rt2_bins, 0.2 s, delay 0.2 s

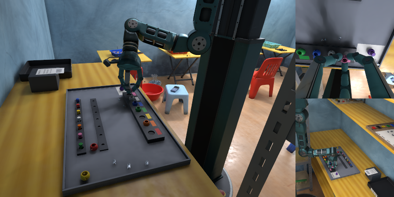R 326 -120 54, 0 1 -100, -62 -79 0, 15, tips 0 -16 152, 13 8 152, -15 9 152. Base. Camera 671 536 394, -50 -74 -46, -84 54 5

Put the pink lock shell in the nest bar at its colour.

0 128 128 128 129 128 128 253 128 128 128 128 128 128 128 128 128 128 128 128
